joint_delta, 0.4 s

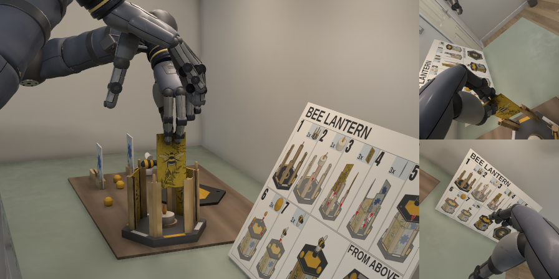R joints 76 52 -42 107 -117 101 -140, 554 -280 314, 0 0 -100, 100 0 0, 96, tips 15 -12 123, 21 106 124, 4 106 125, -13 107 122, -28 104 102. L joints 80 11 -63 58 98 -73 -44, 627 -44 204, 0 -13 -99, -9 99 -13, 0, tips 15 -39 124, 24 -52 125, 6 -53 125, -10 -43 56, -22 -42 51. Torso joints 637. Camera 386 -1223 470, 25 94 -22, 97 -26 -1

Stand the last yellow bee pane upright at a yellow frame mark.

L463503497506486523482500t501490496i498505498m500505497r500500500l500500500
